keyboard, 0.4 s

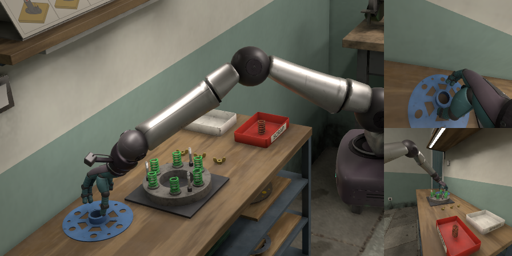R -334 923 1440, -24 96 -18, -61 0 79, 65, tips 15 7 124, 24 87 125, 7 87 125, -10 40 66, -22 39 59. Camera 1815, -4 44 89, 100 8 0

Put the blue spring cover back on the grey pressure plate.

> f8 x9 thumb 0 5 0 index 0 -5 0 middle 0 -5 0
